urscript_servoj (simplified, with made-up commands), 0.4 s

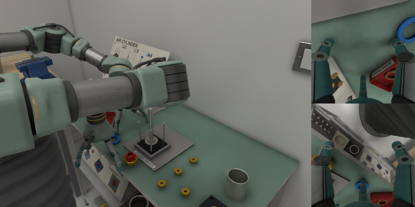R joints 84 12 -113 114 -128 86 163, 349 -20 19, -5 -4 -100, -12 99 -4, 142, tips 0 -82 147, 71 41 147, -68 40 148. L joints 84 18 -110 83 -120 80 -118, 543 84 19, 6 2 -100, -95 -29 -6, 142, tips 0 80 147, 71 -41 146, -71 -41 147. Torso joints 385. Base. Camera 81 -571 566, 60 63 -50, 71 -70 -3
right: servoj([1.4609, 0.2124, -1.9783, 1.9902, -2.2334, 1.4942, 2.8459])
right: rq_move(0)
right: set_thumb([0.000, -0.082, 0.147])
right: set_index([0.071, 0.041, 0.147])
right: set_middle([-0.068, 0.040, 0.148])
left: servoj([1.4719, 0.3119, -1.9188, 1.4440, -2.0909, 1.3965, -2.0565])
left: rq_move(0)
left: set_thumb([0.000, 0.080, 0.147])
left: set_index([0.071, -0.041, 0.146])
left: set_middle([-0.071, -0.041, 0.147])
set_torso([0.385])
set_base([0.000, 0.000, 0.0000])

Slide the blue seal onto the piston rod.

right: servoj([1.4789, 0.2162, -1.9660, 2.0057, -2.2168, 1.5070, 2.8433])
right: set_middle([-0.079, 0.045, 0.143])
left: servoj([1.4905, 0.3170, -1.9161, 1.4582, -2.0809, 1.4093, -2.0579])
left: set_thumb([0.000, 0.088, 0.144])
set_base([0.000, 0.000, 0.0002])
